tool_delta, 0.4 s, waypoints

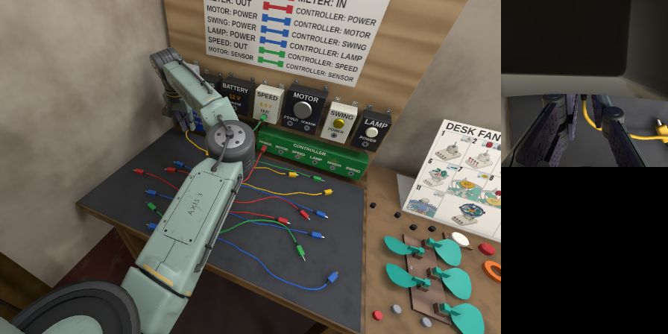R -191 465 712, 10 96 25, 93 0 -36, 15. Base. Camera 523, 5 68 73, 100 -8 0

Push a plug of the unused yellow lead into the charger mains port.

R430507438497500511511 B500500500
